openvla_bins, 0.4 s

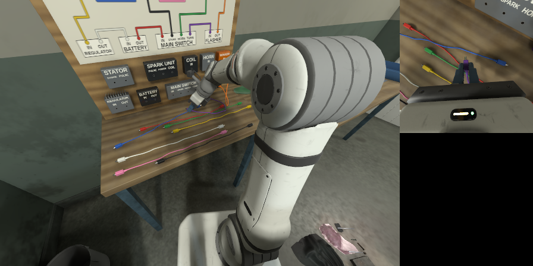R -46 -122 662, -47 43 77, 45 -63 63, 11. Base. Camera 1255, 0 -71 -70

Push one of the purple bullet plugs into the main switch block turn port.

150 107 135 128 166 167 1 128 128 128
